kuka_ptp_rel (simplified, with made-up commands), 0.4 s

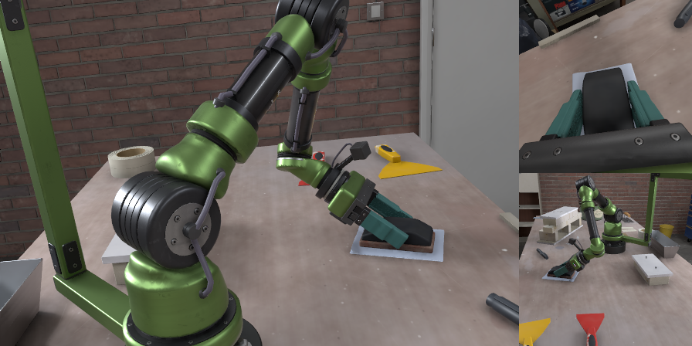R joints 4 50 32 110 -118 94 -56, 439 -16 28, 33 -76 -56, -92 -39 0, 60. Camera -258 -422 424, 65 69 -33, 70 -71 -10

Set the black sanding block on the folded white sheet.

PTP_REL {A1 0.06, A2 0.12, A3 -0.04, A4 0.25, A5 -0.19, A6 -0.14, A7 0.57}
GRIP(87.5)
